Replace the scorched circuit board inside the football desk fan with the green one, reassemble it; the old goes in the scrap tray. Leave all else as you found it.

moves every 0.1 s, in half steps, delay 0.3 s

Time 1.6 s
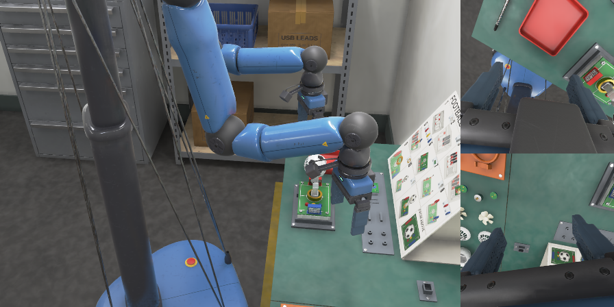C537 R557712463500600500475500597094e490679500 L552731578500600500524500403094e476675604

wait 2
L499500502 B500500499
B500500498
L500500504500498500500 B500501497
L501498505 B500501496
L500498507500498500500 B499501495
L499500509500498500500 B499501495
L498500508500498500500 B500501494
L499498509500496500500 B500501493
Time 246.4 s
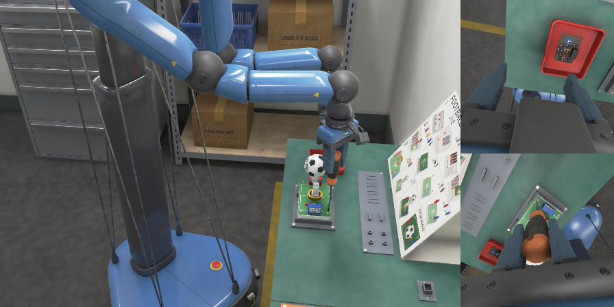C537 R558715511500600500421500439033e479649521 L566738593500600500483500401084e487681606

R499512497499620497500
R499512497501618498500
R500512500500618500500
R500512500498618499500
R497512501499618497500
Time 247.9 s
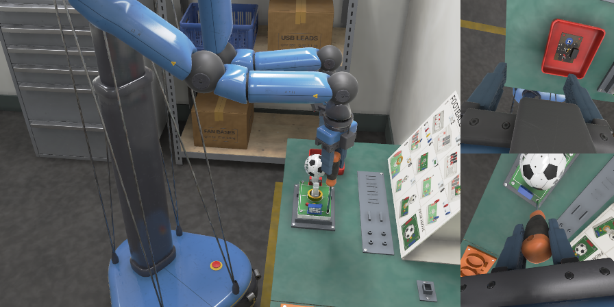C537 R557716512500600499586501550033e479649522 L566738593500600500483500401084e487681606

R500512500501618498500
R500512500501618498500
R502512501501612498500
R500512500500570500500
R500512500501524498500
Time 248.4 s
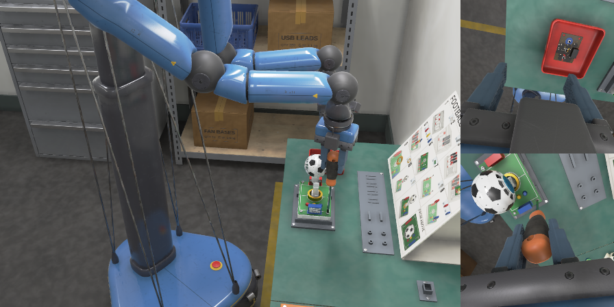C537 R557716512500600500589500454033e479649522 L566738593500600500483500401084e487681606

hold
hold
R500502500501492498500
R500494500501478498500
R500492500500448500500
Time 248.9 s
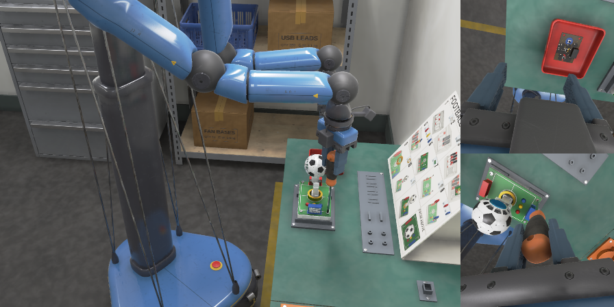C537 R558716512500600500553500415033e479648522 L566738593500600500483500401084e487681606

R500494500500418500500
R497498501500398500500
R497498501500386500500
R498498499500384500500
R498500499500384500500
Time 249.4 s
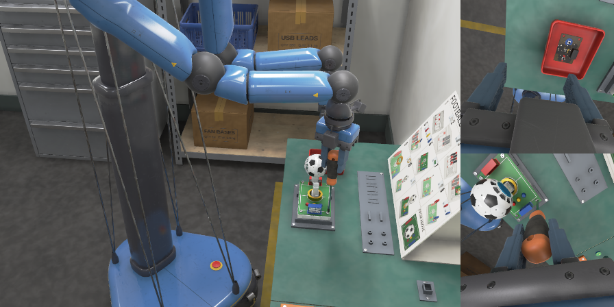C537 R558715512500600500587500450033e478649522 L567738593500600500483500401084e487681606

R498500499500384500500
R498500499500382500500
R499498497499382502500
R499498497499384502500
R500498500500384500500
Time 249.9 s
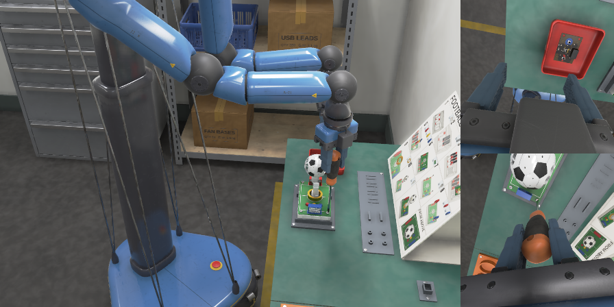C537 R557715512501600500589500546033e478650522 L566738593500600500483500401084e487681606

R500500500500384500500
R501500498500382500500
R501498498500382500500
R502498501500384500500
R502498501500384500500
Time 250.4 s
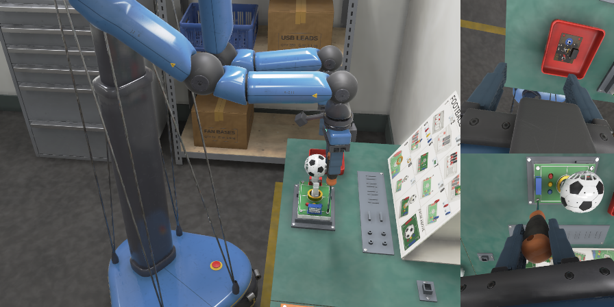C537 R557715511500600500486500599033e478650521 L566738593500600500483500401084e487681606

R502500501500382500500
R500500500500382500500
R500498500500384500500
R502498501500384500500
R501498503500382500500
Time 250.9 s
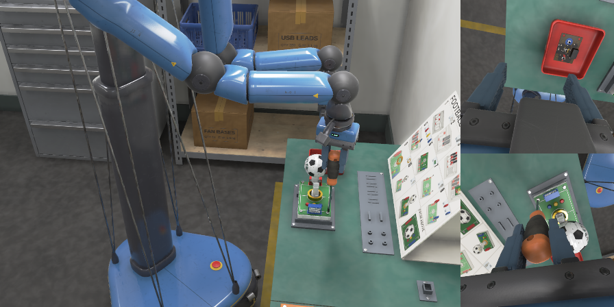C537 R558715511500600500409500540033e479649521 L566738593500600500483500401084e487681606

R499500502498400499500
R499510502498484499500
R500516500500572500500
R501512498501610498500
R499512497499616497500
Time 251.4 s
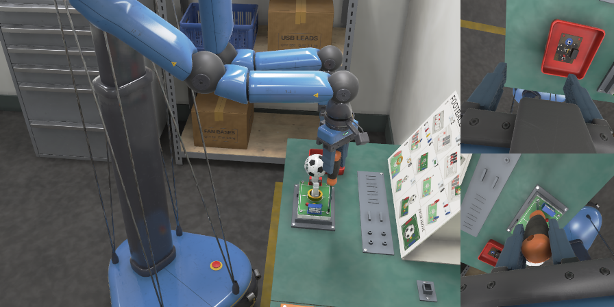C537 R558715511500600499421500439033e479649521 L566738593500600500483500401084e487681606

R499512497499618497500
R499512497501620498500
R499512497501620498500
R500512500498618499500
R500512500498618499500
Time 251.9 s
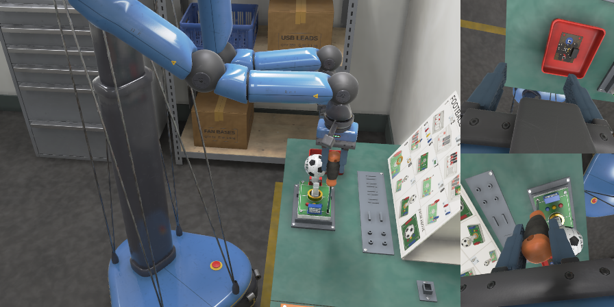C537 R558716511500600500407500536033e479648521 L566738593500600500483500401084e487681606

R498512499499620497500
R498512499499620497500
R500512500499618497500
R500512500499618497500
R500512500499618497500
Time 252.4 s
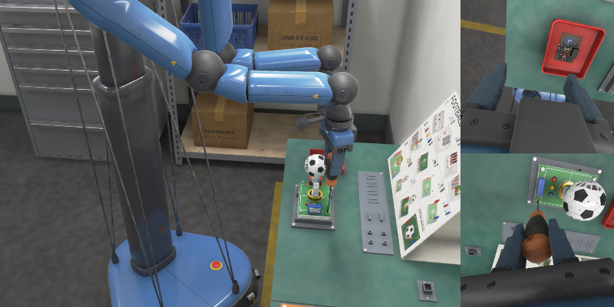C537 R557716511500600500492500600033e479648521 L566738593500600500483500401084e487681606

R500512500501620498500
R500512500501620498500
R502512501499618497500
R502512501498618499500
R502512501501620498500
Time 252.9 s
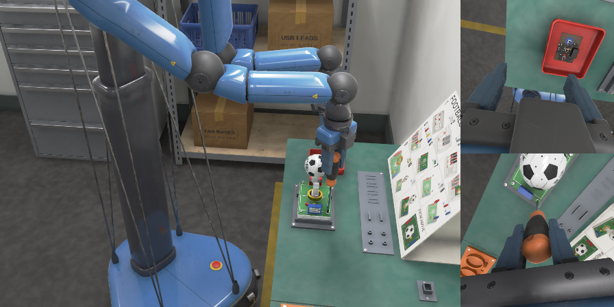C537 R557716512500600500586500550033e479649521 L566738593500600500483500401084e487681606

R501512498501620498500
R501512498501618498500
R500512500499610497500
R500512500499570497500
hold
